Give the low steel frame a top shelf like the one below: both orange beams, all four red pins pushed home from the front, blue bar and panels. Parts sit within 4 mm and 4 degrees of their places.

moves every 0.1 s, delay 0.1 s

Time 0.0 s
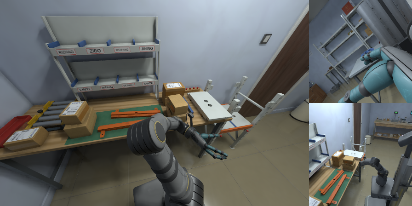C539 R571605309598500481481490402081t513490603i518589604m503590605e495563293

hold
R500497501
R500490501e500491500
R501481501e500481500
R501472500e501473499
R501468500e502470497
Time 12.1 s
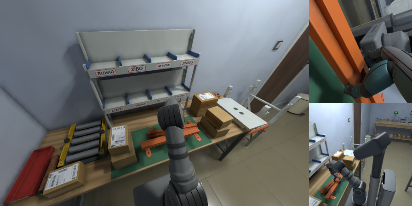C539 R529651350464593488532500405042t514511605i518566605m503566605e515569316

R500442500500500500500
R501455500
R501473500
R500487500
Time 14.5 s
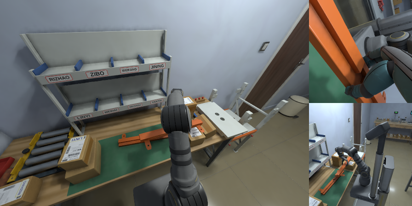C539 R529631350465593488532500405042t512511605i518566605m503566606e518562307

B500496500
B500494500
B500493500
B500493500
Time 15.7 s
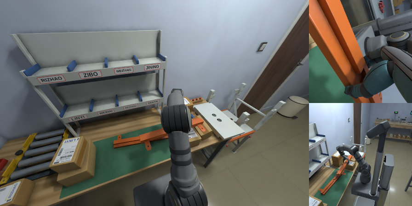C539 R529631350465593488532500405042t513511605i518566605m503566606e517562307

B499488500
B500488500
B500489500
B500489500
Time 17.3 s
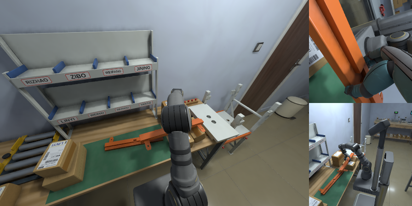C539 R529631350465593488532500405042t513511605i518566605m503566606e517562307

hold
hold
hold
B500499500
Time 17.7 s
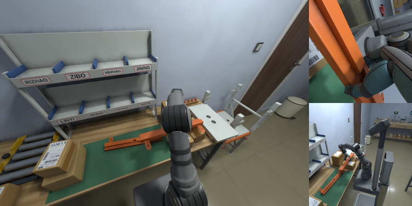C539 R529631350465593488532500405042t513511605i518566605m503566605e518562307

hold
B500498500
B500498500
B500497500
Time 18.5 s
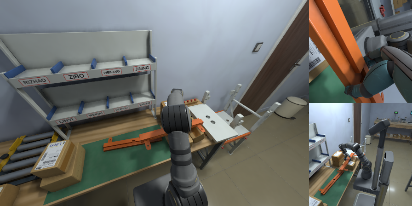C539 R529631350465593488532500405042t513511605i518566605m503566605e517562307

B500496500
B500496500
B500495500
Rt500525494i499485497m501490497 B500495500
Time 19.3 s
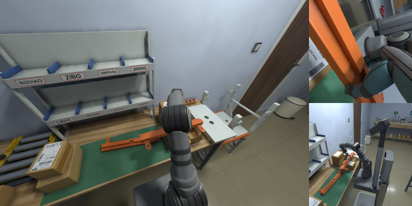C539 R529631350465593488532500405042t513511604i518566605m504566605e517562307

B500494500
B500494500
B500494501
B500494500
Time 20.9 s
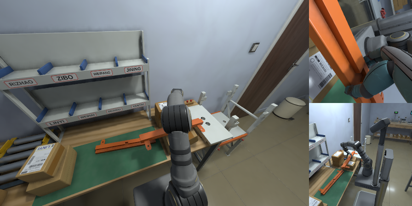C539 R529631350465593488532500405042t513511604i518566605m504566605e517562307

B500496500
B500496500
B500497500
B500497500
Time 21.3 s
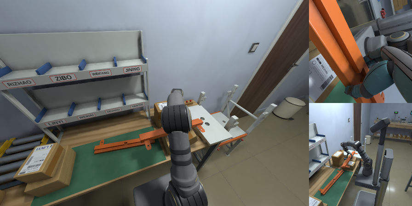C539 R529631350465593488532500405042t513511604i518566605m504566605e517562307

hold
B500498500
hold
B500498500
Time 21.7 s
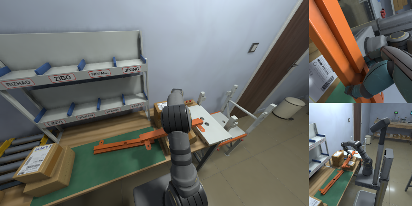C539 R529631350465593488532500405042t513511604i518566605m504566605e517562307

hold
hold
B500499500
B500495500
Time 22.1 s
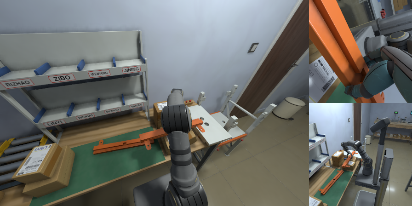C539 R529631350465593488532500405042t513511604i518566605m504566605e517562307

B500488500
B500480500
B500473500
B500467500
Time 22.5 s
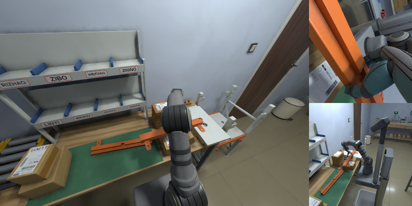C539 R529631350465593488532500405042t513511604i518566605m504566605e517562307

B500461500
B500454500
B500448500
B501443500
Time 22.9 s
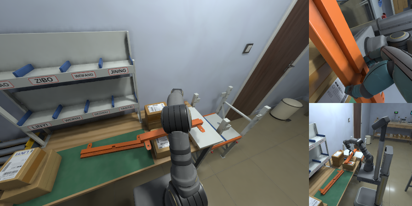C539 R529631350465593488532500405042t513511604i518566605m504566605e515562307

B501439500
B500434501
B500430501
B500427500
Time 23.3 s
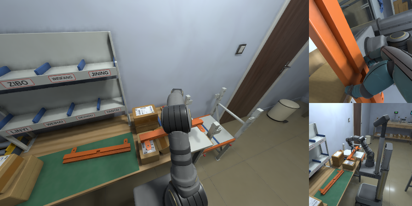C539 R529631350465593488532500405042t513511604i518566605m504566605e515562306

B500425500
B500423500
B500422500
B500421500
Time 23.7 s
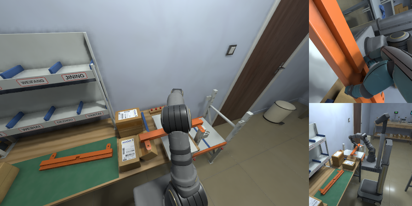C539 R529631350465593488532500405042t513511604i518566605m504566605e514562306

B500421500
B500422500
B500424500
B500426500
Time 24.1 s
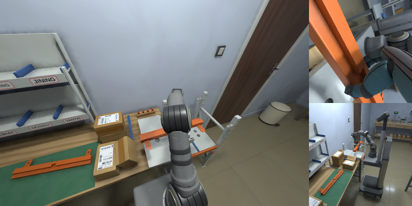C539 R529631350464593488532500405042t513511604i518566605m504566605e514562306

B500429500
B500432500
B500436500
B501440500
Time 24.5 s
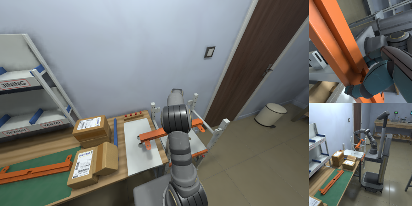C539 R529631350464593488532500405042t513511604i518566605m504566605e514562306

B501445500
B500451500
B500457500
B500463500
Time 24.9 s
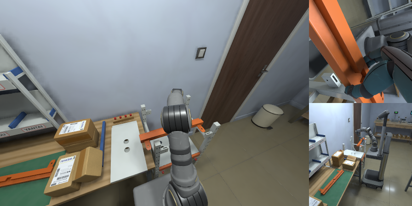C539 R529631350464593488532500405042t513511604i518566605m504566605e515562306

B500469501
B500476500
B500483500
B500491500
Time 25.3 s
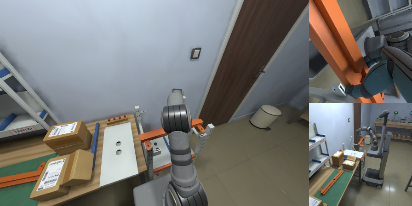C539 R529631350464593488532500405042t513511604i518566605m504566605e516562307

hold
hold
R501495500501500500500
R503491500503501500500t502527494i499484497m499489497
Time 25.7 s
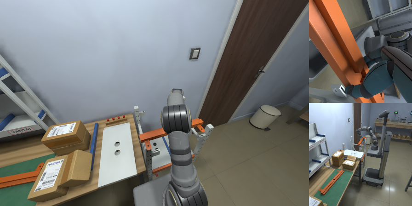C539 R529631350465593488532500405042t513511604i518566605m504566605e518562307

R505486501505501500500i499483497
R507481502507501501500
R510474505511502501500
R513467508514502502500t500527494i500483496
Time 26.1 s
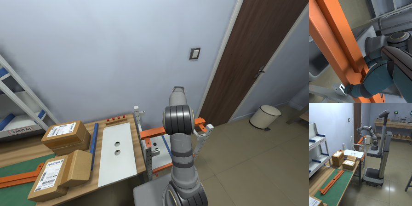C539 R531627350464593494531506405042t514511604i517566606m503566605e519560305

R514461512517502502500
R514458518519502502500
R514456526520502503500
R512457533522501504500
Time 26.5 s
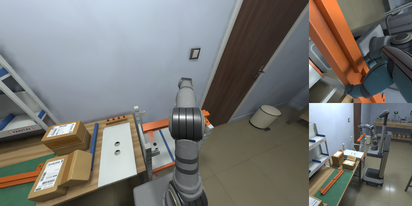C539 R535615356462592514528526408042t514511604i518566605m503566605e522556298

R509460540523500504500
R504464546523500505500
R499470551523500505500
R494475555523499506500
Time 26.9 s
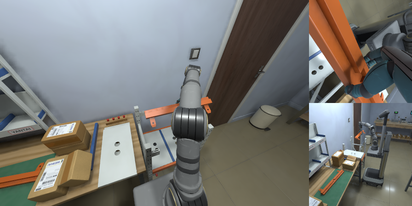C539 R538601370458583537526550418042t514511604i518566605m503566605e524556298

R489483559523498506500
R485489561523498507500
R482498562523498507500
R480504561523498508500t499527494m501489497
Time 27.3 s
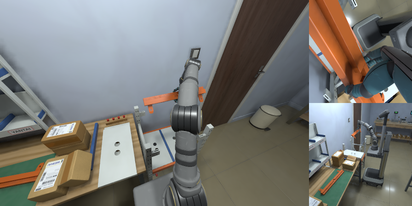C539 R534596391452567556523572434042t513511605i518566605m503566605e525560306

R478513559523498508500
R478520557522498509500
R478528554522498509500
R478535550522498509500
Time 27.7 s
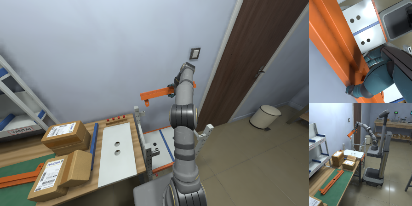C539 R526600411445546570517588456042t511512604i518567605m504567605e525565313

R480542544521498509500
R482548538520498508500t503525494m500487497
R485550531518498507500
R488550525516499506500
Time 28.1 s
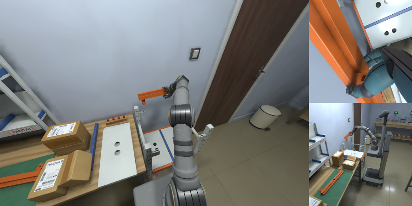C539 R519613427439522576509597479042t511512604i518567605m504568605e525570318

R490547518513499506500
R493542513511499505500
R495534508508499504500
R497525505505500502500
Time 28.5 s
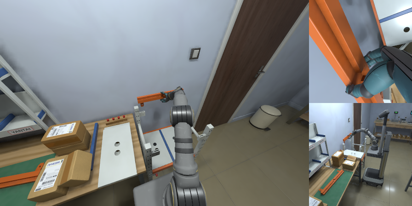C539 R516628434437506577503600495042t512513604i518567605m504568605e528575323

R498517502503500501500
R499510501
hold
hold
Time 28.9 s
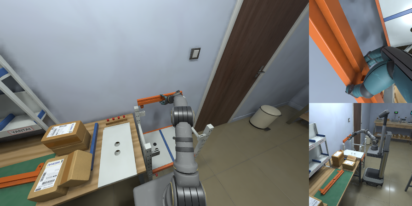C539 R515635435437502577501600499042t512513604i518567605m504568605e529578325

hold
hold
hold
Rt503525494i499481496
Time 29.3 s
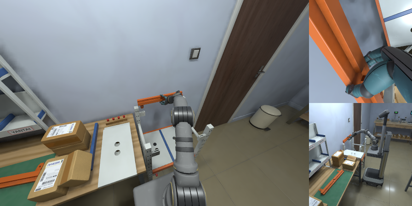C539 R516635435437502577501600499042t512513604i518567605m504568605e529579325

R500497499
hold
hold
hold
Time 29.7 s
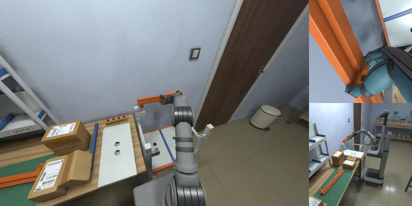C539 R515634435437502577501600499042t513513604i517567605m504567605e529579325

R501502500501499500500
R502505500
R502510500
R501512500501499500500
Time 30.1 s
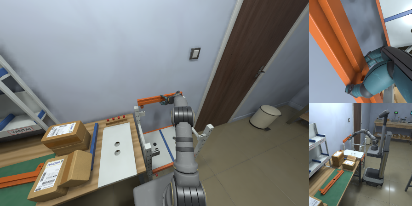C539 R516636435436501577501600499042t513512604i517567605m503567605e530579325

R501514500
R501514500500498500500
R501511500
R500509499
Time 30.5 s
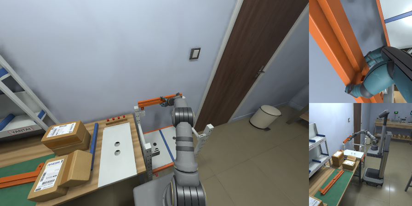C539 R516641435435501576501600500042t513512604i517567605m503567605e531581327

hold
R500501499
hold
hold
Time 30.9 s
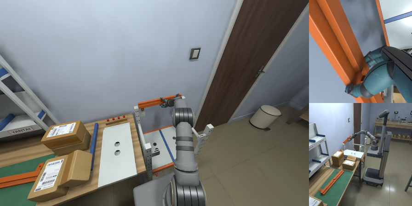C539 R516643435434501575501600500042t513513604i517567605m503567605e531583328

R500500500
R500501500
R501502499500501500500
R501502499
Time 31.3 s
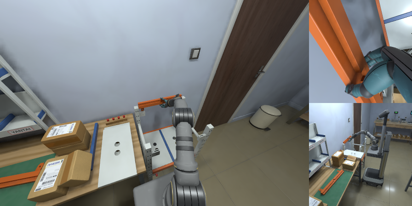C539 R516643435434501575501600499042t513513604i517567605m503567605e531583328

R501502499
R500502500
R500503500
R500505500
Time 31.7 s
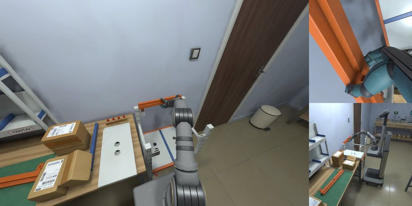C539 R516645435435501576501600499042t513513604i517567605m503567605e531583328

R500506499
R500507499
R500505499
hold
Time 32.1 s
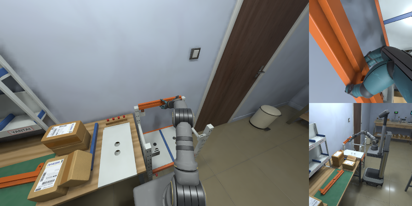C539 R516647435435501576501600499042t513513604i517567605m503567605e531584329

hold
hold
R500507500
R500517500
R501524500
